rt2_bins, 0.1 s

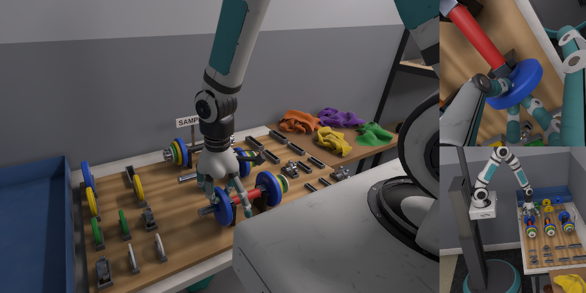R 438 85 123, 0 -5 -100, -1 100 -5, 13, tips 0 -16 147, 89 -29 145, 7 12 146, -7 11 146, -89 -29 145. Base. Camera -9 324 561, 76 -41 -50, -46 -89 1

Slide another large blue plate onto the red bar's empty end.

0 128 128 128 128 128 128 233 128 128 128 128 128 128 128 128 128 128 128 128 128 128 128 128 128 128
